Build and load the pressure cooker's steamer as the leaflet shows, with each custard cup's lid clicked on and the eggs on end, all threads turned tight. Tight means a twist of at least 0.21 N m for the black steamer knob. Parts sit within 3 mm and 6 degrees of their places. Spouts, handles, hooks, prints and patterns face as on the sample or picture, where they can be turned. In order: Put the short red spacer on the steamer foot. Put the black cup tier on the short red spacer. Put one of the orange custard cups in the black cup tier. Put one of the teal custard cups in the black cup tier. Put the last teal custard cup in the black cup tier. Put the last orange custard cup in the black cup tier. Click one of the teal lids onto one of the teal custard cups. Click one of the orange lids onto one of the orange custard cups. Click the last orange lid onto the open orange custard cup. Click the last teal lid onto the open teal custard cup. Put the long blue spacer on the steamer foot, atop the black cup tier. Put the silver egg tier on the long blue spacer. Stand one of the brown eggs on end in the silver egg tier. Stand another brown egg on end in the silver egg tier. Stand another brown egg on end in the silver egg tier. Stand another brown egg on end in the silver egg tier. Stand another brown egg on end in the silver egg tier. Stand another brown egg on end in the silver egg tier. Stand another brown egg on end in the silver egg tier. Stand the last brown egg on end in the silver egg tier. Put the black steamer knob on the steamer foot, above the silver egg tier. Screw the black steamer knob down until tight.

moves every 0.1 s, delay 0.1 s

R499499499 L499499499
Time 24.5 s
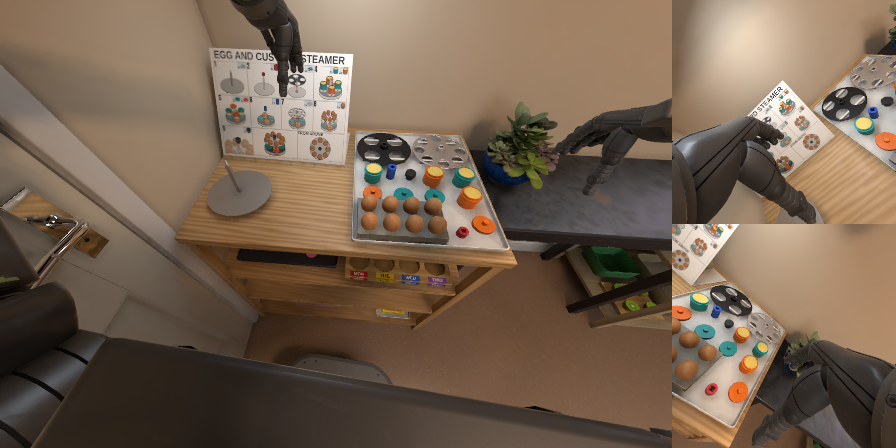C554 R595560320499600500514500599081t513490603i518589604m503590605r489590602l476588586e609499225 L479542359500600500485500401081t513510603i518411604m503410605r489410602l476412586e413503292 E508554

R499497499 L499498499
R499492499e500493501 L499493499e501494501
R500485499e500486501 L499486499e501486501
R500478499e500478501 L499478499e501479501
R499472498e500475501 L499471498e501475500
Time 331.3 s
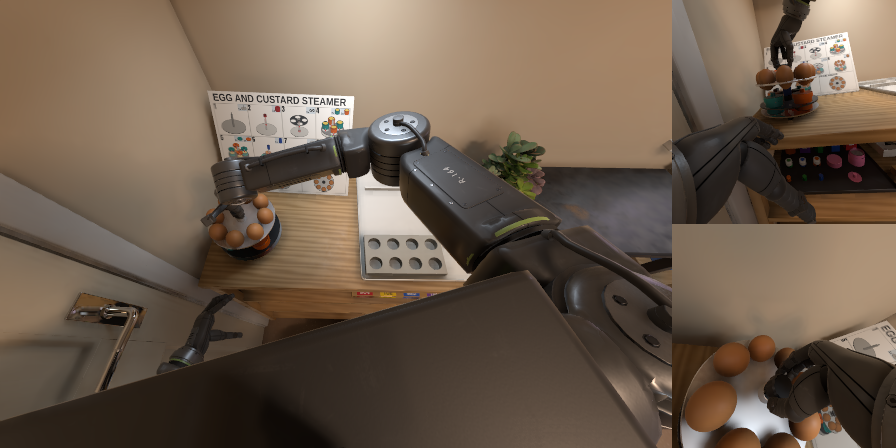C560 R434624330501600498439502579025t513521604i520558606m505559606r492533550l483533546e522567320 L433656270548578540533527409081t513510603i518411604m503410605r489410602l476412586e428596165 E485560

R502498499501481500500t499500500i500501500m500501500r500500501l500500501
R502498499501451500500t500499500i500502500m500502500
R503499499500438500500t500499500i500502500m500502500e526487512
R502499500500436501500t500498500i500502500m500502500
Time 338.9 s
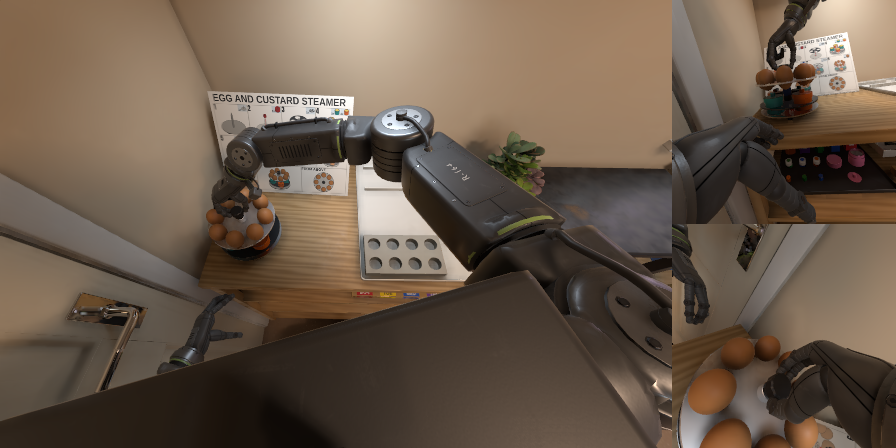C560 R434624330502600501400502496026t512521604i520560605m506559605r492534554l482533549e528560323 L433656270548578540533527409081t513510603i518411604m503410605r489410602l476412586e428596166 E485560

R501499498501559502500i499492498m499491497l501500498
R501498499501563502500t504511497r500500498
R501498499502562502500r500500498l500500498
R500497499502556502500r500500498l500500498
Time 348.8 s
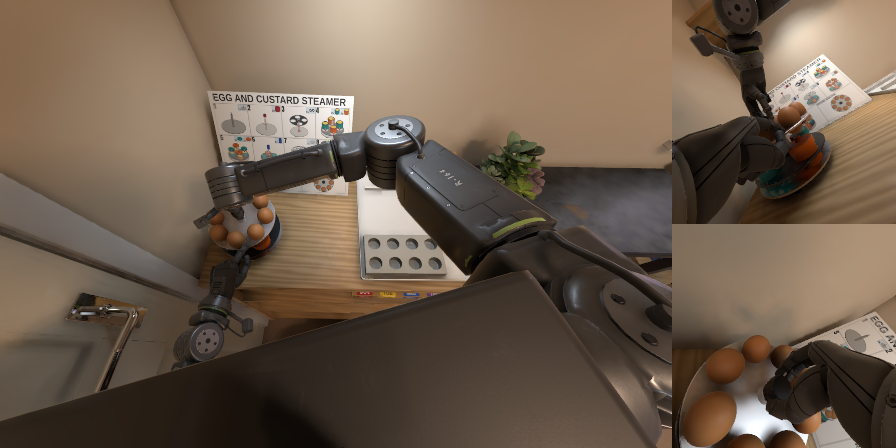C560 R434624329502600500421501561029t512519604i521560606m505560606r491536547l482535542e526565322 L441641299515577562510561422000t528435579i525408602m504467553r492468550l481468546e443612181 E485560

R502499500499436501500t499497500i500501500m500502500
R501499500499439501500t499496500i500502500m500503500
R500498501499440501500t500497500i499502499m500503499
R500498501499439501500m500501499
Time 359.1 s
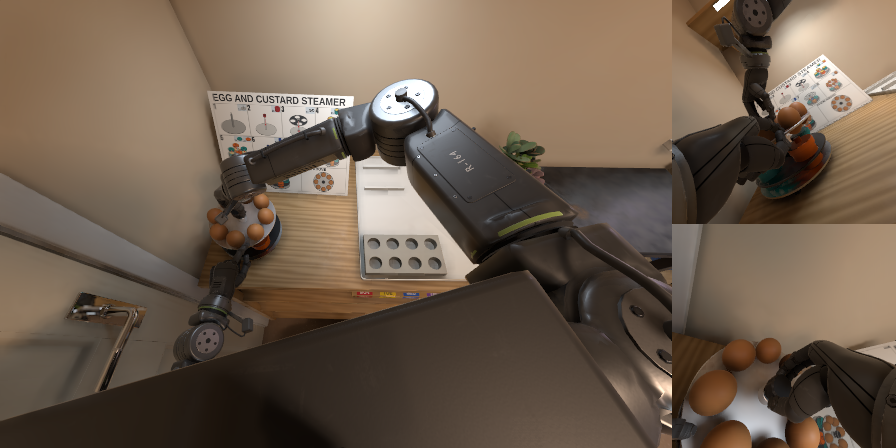C560 R434624330500600500424500565024t512522604i519558605m505558605r491536547l482535543e525555323 L440641299515577562510561422000t528435579i524408602m504467553r492468550l481468546e442613181 E485560

R500501499500535500500
R501501499501531500500e485521491
R501501499501521500500
Li499509503
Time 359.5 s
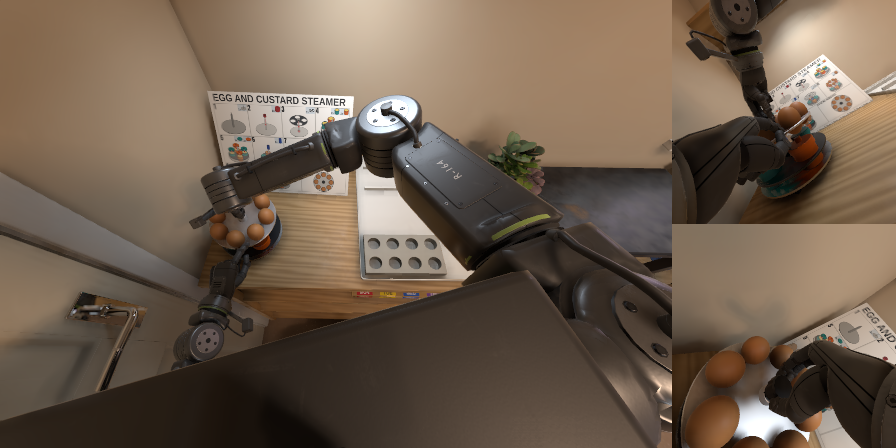C560 R434624330500600500449500586024t510522604i519558605m505558605r491536547l482535543e520561321 L441641299515577562510561422000t528435579i524408602m504467553r492468550l481468546e442613181 E485560

hold
R501501500
hold
Li499508503
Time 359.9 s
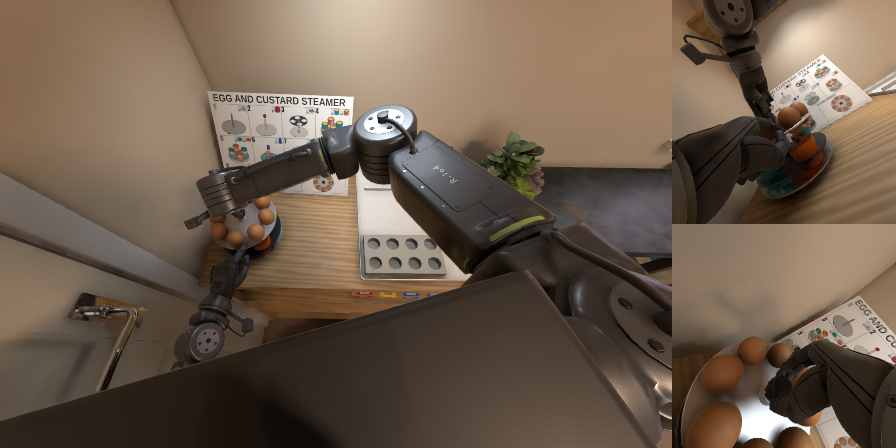C560 R434624330500600500450500587024t510522604i519558605m505558605r491536547l482535543e519562320 L440641299515577562510561422000t528435579i524408602m504467553r492468550l481468546e442613181 E485560

hold
Rt508536483i499479492m499481492
Li499509503
hold
hold
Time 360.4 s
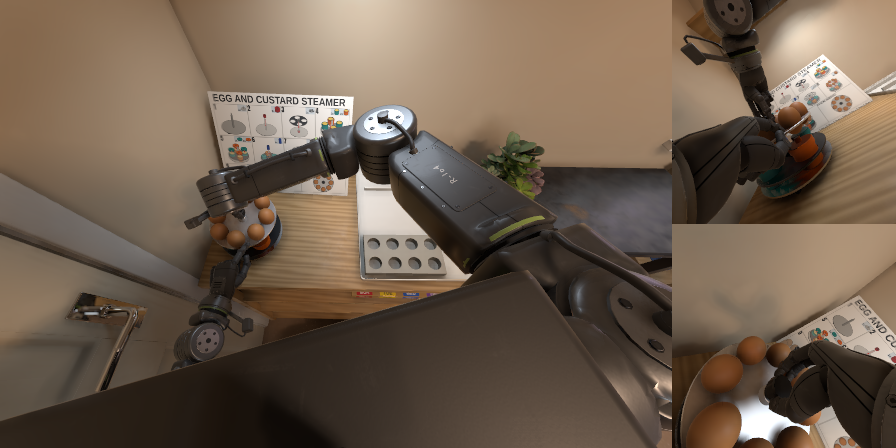C560 R434624330500600500450500587023t510522604i522556605m505558605r491536547l482535543e519562320 L440641299515577562510561422000t528435579i524407602m504467553r492468550l481468546e442613181 E485560

hold
Rt509536483i495481493
Rt504520494i497490497m499490497 Li499508502
Rt499500500i501500500m500499500
Rt499499500i501500500m500501500
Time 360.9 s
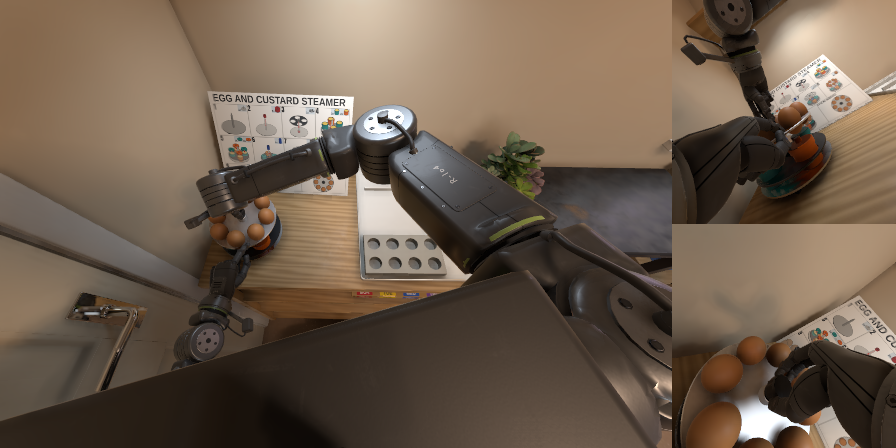C560 R434624330500600500450500587026t511520604i522558605m505559605r491536547l482535543e519562320 L440641299515577562510561422000t528435579i524407602m504467553r492468550l481468546e442613181 E485560

Rt499499500i501501500m501502500
Rt500499500i500502500m500502500 Li499509503
Rt500498500i500502500m500502500
Rt501493500i499506500m500506500r500500502l500499502
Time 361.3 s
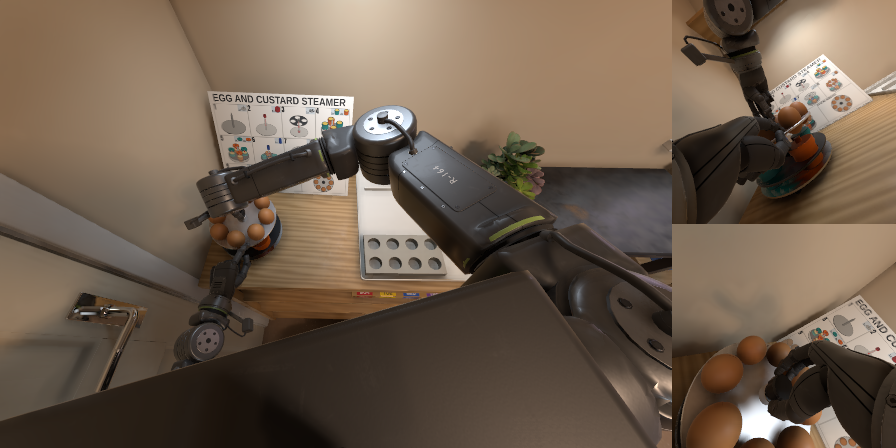C560 R434624330500600500450500587029t510518604i522560605m505561605r491536547l482535543e519562320 L441641299515577562510561422000t528435579i525408602m504467553r492468550l481468546e442612181 E485560

Rt502495500i498505500m500505500r500499503l501498503
Rt502497500i498503500m500502500r500498506l501499504
Rt501500500m500499500 Li498509503
R501499499500492500500r500500503l500500501
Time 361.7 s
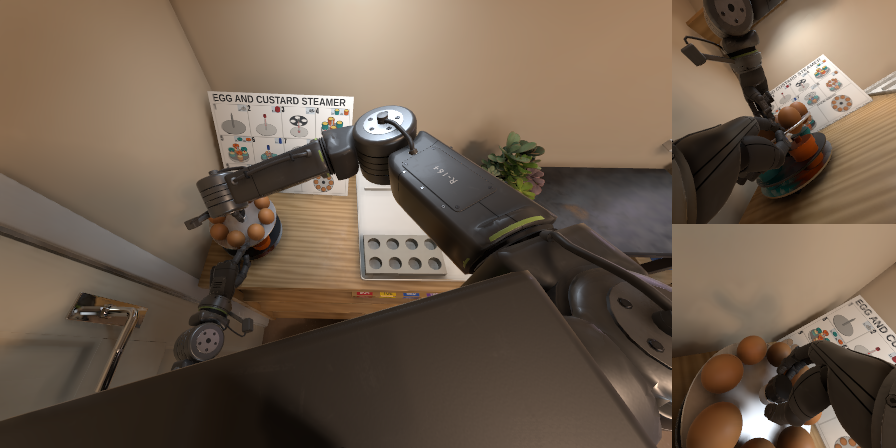C560 R434624330500600500450500587038t512514604i520564605m505565605r491534552l482533547e519562320 L441641299515577562510561422000t528435579i525408602m504467553r492468550l481468546e442612181 E485560

R501499500500479500500r500500502l500500501
R502499500499464500500l500500501
R502499500499452500500r500500502
R503498500499446500500l500500501e521488509
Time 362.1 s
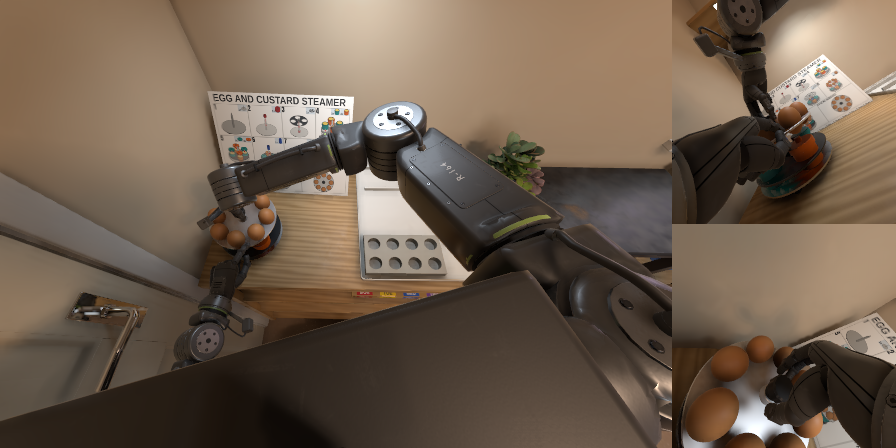C560 R434625329501600499423501564038t512514604i520564605m505564605r491534554l482533548e525561322 L441641299515577562510561422000t528435579i524408602m504467553r492468550l481468546e442612181 E485560

R502498500500444500500l500500501
R502497501500445501500
R500497502500446501500
R500497502499446501500l501500501
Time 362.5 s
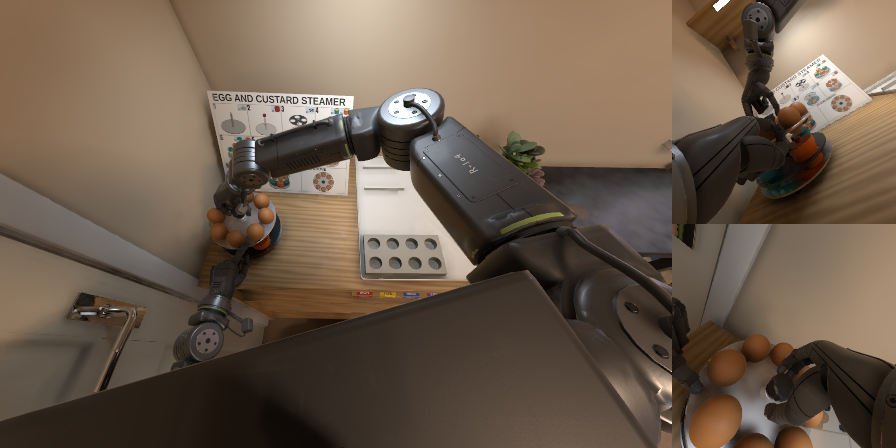C560 R435624330502600501400502502038t512514604i520564605m505564605r491534555l482533549e529559324 L441641299515577562510561422000t528435579i524407602m504467553r492468550l481468546e442612181 E485560

R500498500499444501500
R500498499499443501500
R500499498499446501500l500499500
R500499498499455501500
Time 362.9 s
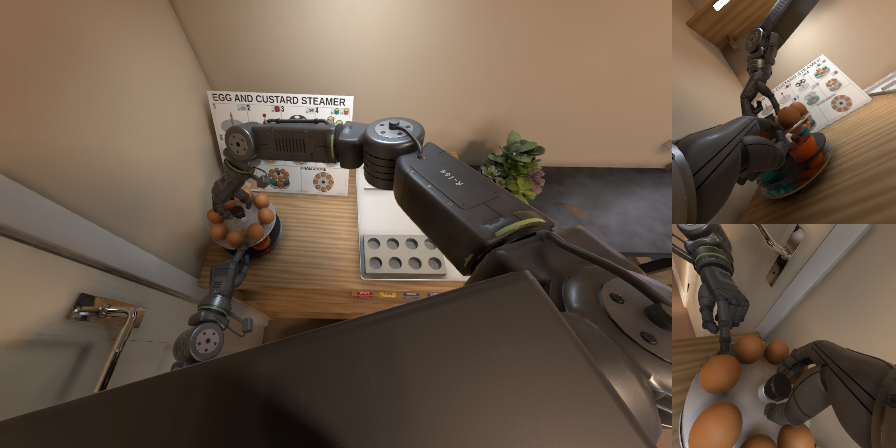C560 R435623330501600500424501435038t512514604i520564605m505564605r491534556l482533550e518567318 L441641299515577562510561422000t528435579i524407602m504467553r492468550l481468546e443612181 E485560

R500499497499471501500
hold
Li498510502
Rt501503500i500496500m500497500
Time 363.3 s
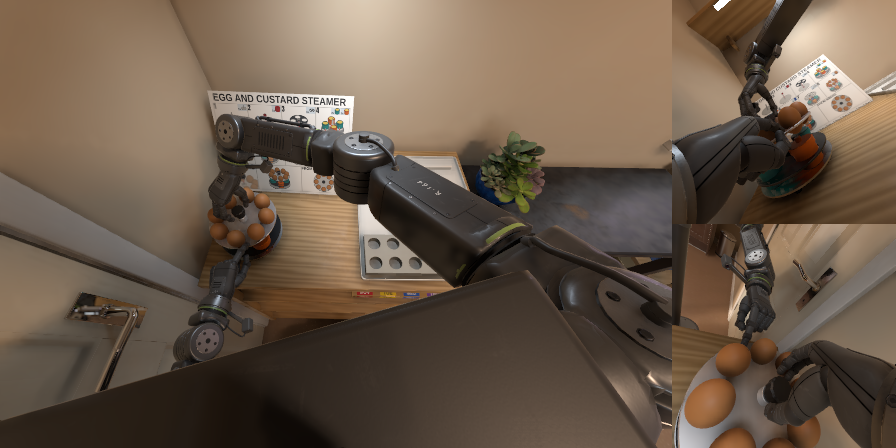C560 R435623330500600499437500422038t512514604i520564605m505564605r491534556l482533550e510567314 L441641299515577562510561422000t528435579i524408602m504467553r492468550l481468546e443612181 E485560

Rt501505500i500495500m500495500
Ri500495500m500495500 Li499510503
Rt500504500i500495500m500495500 Li499509503
Rt500504500i500495500m500495500
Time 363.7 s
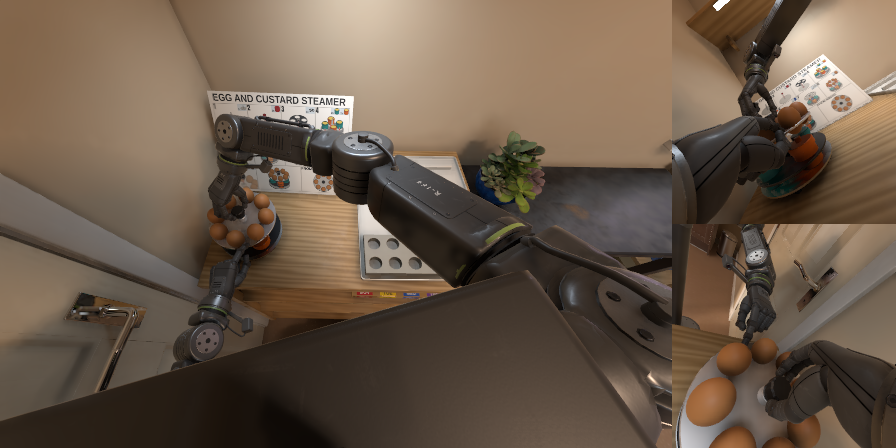C560 R435623330500600500437500422027t513518605i520558605m505559606r491534556l482533550e510567314 L441641299515577562510561422000t528435579i524408601m504467553r492468550l481468546e443612181 E485560

Rt500499500i500495500m500500499 Li498511503
Rt500508498i499496499m500496498
Rt502523493i498489497m500488496r500500498l500501498
Rt504536485i497483493m499482493l501500498
Rt504537483i497481493m499481492r500500497l501501498
R501500500t504537483i497480492m499480491l501501498
R501501500501504500500r500500498 Li499511504
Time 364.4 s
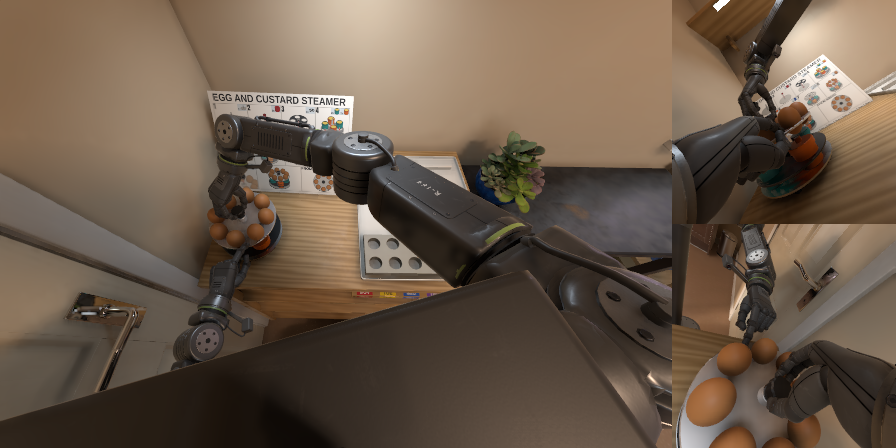C560 R435623330500600500437500422023t513521604i520556605m504558605r491534553l482533547e510567314 L441641299515577562510561422000t528435579i524408602m504467553r492468550l481468546e443612181 E485560

R501502500501510500500r500500498l500500498
R501503501501519500500r500500498l500500498e524500513
R501502501500529500500
R501502501500538500500r500500498l500500498 Li500510503
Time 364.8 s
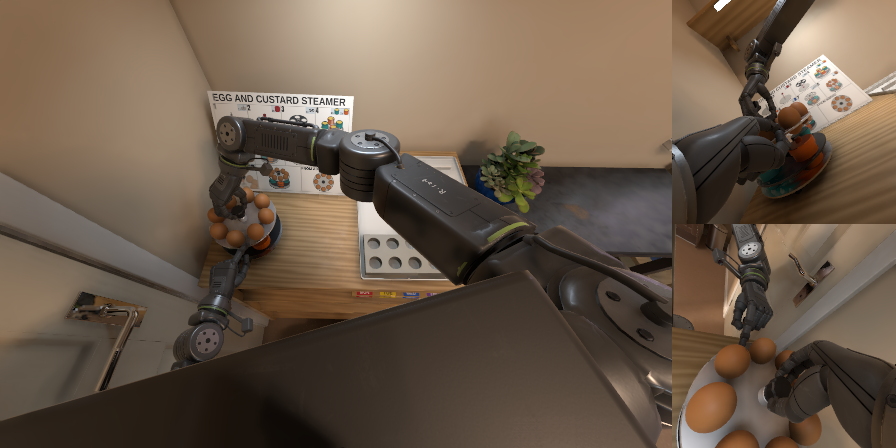C560 R434623330501600501427501432023t511521604i520556605m503557605r492534551l482534545e516567318 L440641300515577562510562422000t528435579i524408602m504467553r492468550l481468546e442613181 E485560

R501502501500544501500
R502502501500543501500e529483515
R502502501500537501500r500501498l500501499
R502502501499524501500
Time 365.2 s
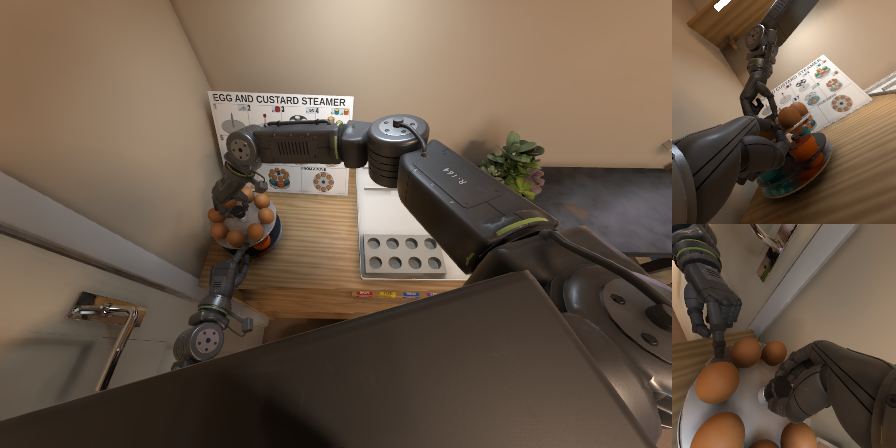C560 R434623330501600501403501475023t511521604i520556605m503557605r492534549l482534543e527562323 L440641300515577562510562422000t528435579i524408602m504467553r492468550l481468546e442613181 E485560

hold
hold
Li499509502
hold
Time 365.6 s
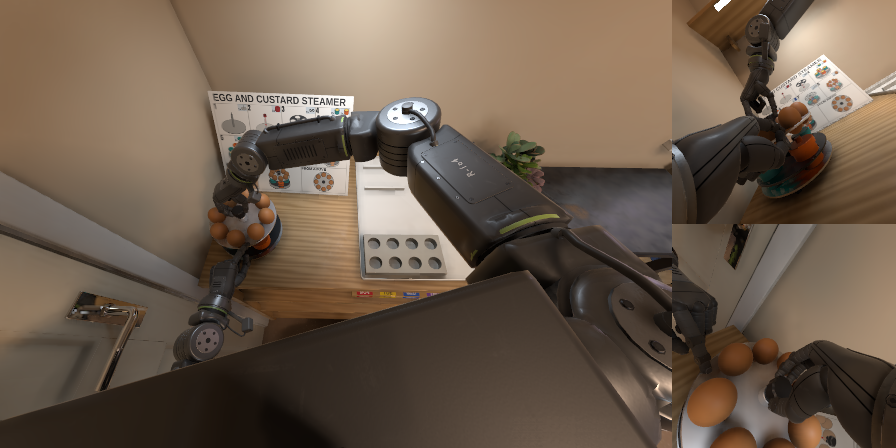C560 R434623330500600500401500489023t511521604i520556605m503557605r492535547l482535543e528561324 L440641300515577562510562422000t528435579i525408602m504467553r492468550l481468546e443613181 E485560

Li498510502
hold
hold
Li499511503
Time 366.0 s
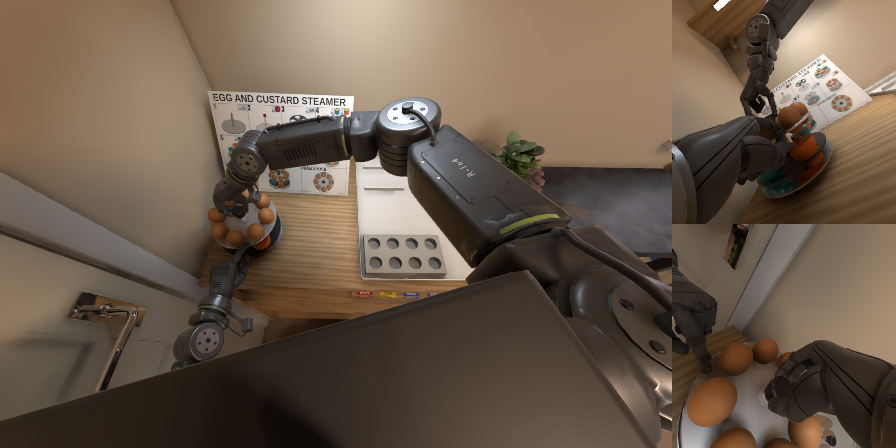C560 R434623330500600500401500489023t511521604i520556605m503557605r492535547l482535543e528561324 L441641300515577562510561422000t528435579i524408601m504467553r492468550l481468546e443613181 E485560

R502502501501503500500 Li499510503
R502502501501511500500
R503502501500521500500
R503502501500531500500 Li499511504
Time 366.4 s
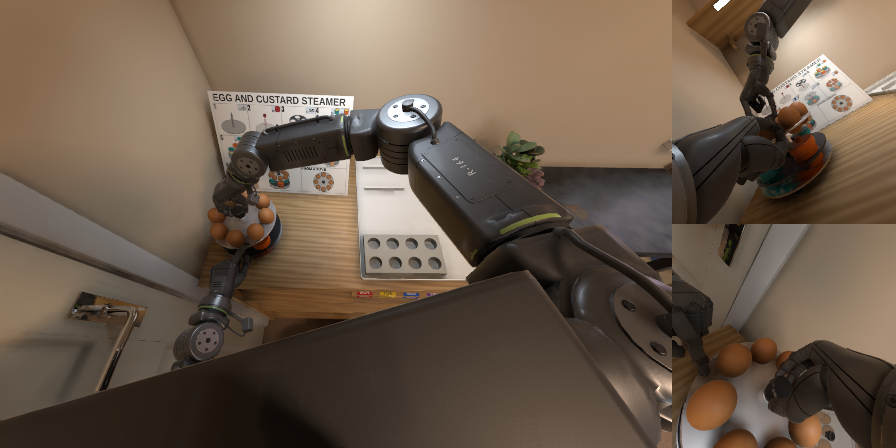C560 R434623330500600500400500500023t511521604i520556605m503557605r492535547l482535543e528558324 L440641300515577562510561422000t528435579i524408601m504467553r492468550l481468546e443613181 E485560

R503502501500535500500 Li499512504
R503502502500535500500 Li499511504
R503502502500529501500
R503501502501519501500
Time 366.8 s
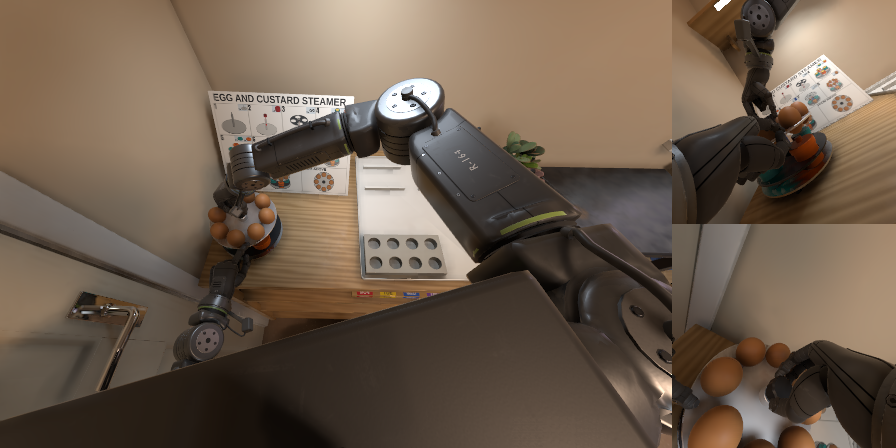C560 R435623330500600499408501538022t510522604i520556605m503558605r492535547l482535543e528555324 L441641300515577562510562422000t528435579i525407602m504467553r492468550l481468546e443613181 E485560

Li498511503
hold
Rt508536482i497480492r500501499
hold
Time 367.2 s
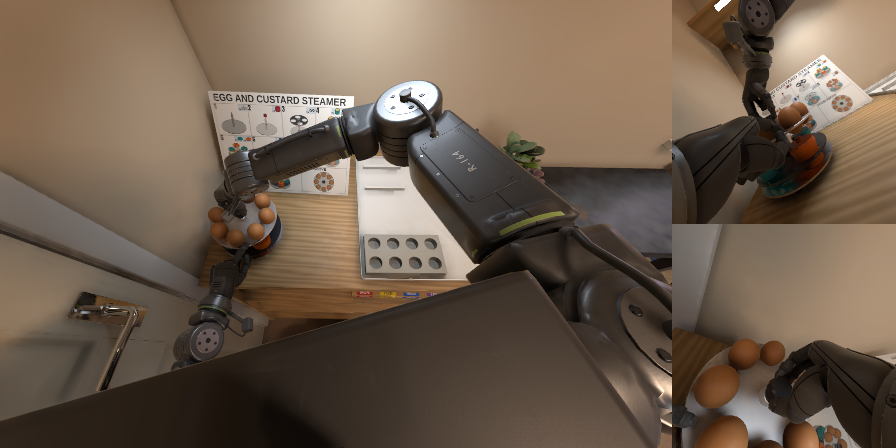C560 R434623330500600500411500545022t511521604i520556605m503558605r492535547l482535543e527555324 L441641300515577562510562422000t528435579i524407602m504467553r492468550l481468546e443613181 E485560

Li498511503
hold
hold
hold
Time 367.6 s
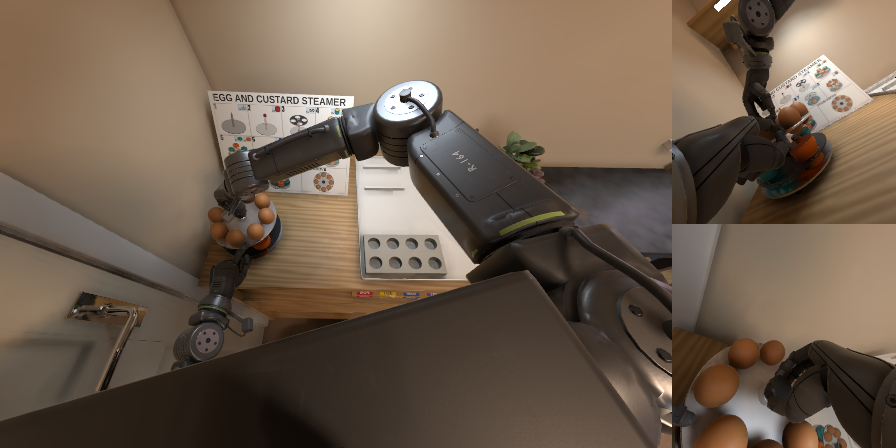C560 R434623330500600500411500545022t513522604i520556605m503557605r492536547l482535543e527555324 L441641299515577562510562422000t528435579i524408602m504467553r492468550l481468546e443613181 E485560

R503502501500510499500t505535483i497478491r500501500
R503502501500520500500
R503502500500530500500e490504496 Li499511503
R503501500500535500500
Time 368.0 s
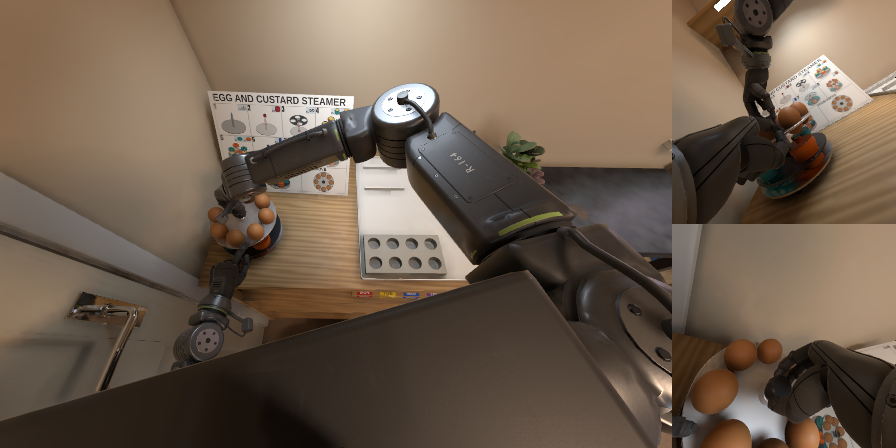C560 R435624330500600500420500561022t512522604i522556605m503557605r492536547l482535543e525556323 L441641299515577562510562422000t528435579i524408602m504467553r492468550l481468546e443613181 E485560

R503501500500535500500
R503501500500531500500e485518492
R503501500501521500500 Li499512503
hold
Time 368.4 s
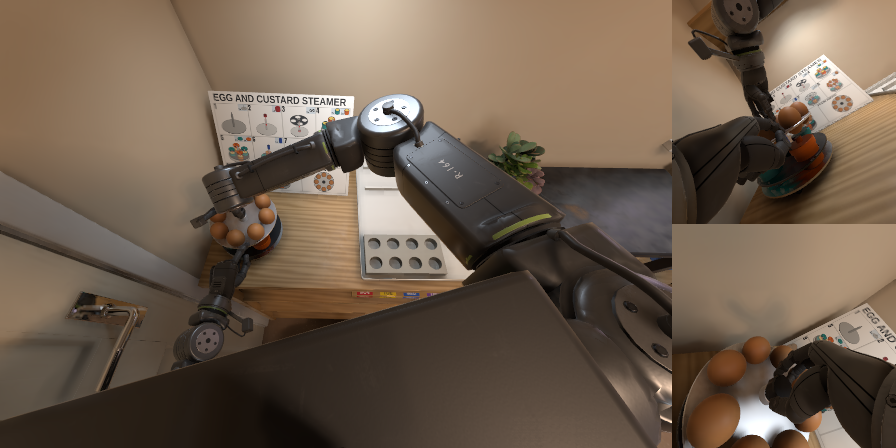C560 R435624330500600500447500585022t511522604i522556605m503558605r492536547l482535543e521560321 L441641299515577562510562422000t528435579i524408602m504467553r492468550l481468546e443613181 E485560

hold
hold
Rt508535483i494478491
hold
